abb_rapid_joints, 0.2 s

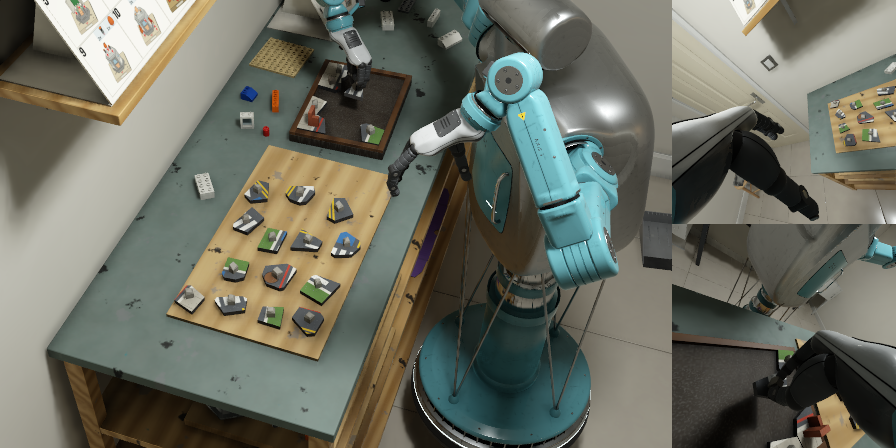R joints 111 91 -112 103 -55 87 78, 325 -422 99, 1 1 -100, -32 95 0, 4, tips 15 33 124, 16 60 125, 7 44 72. L joints 135 61 -63 107 98 -115 48, 388 311 475, 0 0 -100, -100 0 0, 96, tips 15 12 123, 21 -106 124, 4 -106 125. Torso joints 269. Base. Camera 781 1353 1509, -16 -68 -72, -98 21 2
T_ROB_R: MoveAbsJ [110.9,91.5,-111.8,102.5,-55.5,86.5,78.0], vmax, fine, tool0;
T_ROB_R: g_MoveTo 4.2;
T_ROB_R: Set_thumb [15.0,32.7,124.4];
T_ROB_R: Set_index [15.6,59.8,125.3];
T_ROB_R: Set_middle [6.5,43.8,72.0];
T_ROB_L: MoveAbsJ [135.5,60.8,-63.4,106.7,98.0,-115.2,47.6], vmax, fine, tool0;
T_ROB_L: g_MoveTo 96.0;
T_ROB_L: Set_thumb [15.2,12.0,123.1];
T_ROB_L: Set_index [21.2,-105.7,124.2];
T_ROB_L: Set_middle [4.1,-106.2,125.3];
Set_torso [269.5];
Set_base [0.0,0.0,0.0];

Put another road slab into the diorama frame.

T_ROB_R: MoveAbsJ [113.8,93.8,-114.0,92.6,-56.7,93.8,69.1], vmax, fine, tool0;
T_ROB_R: g_MoveTo 2.5;
T_ROB_R: Set_thumb [15.1,33.7,124.1];
T_ROB_R: Set_index [15.5,59.3,125.5];
T_ROB_R: Set_middle [6.4,43.6,72.3];
T_ROB_L: MoveAbsJ [135.5,60.8,-63.4,106.7,97.9,-115.2,47.6], vmax, fine, tool0;
Set_base [0.1,0.0,0.0];
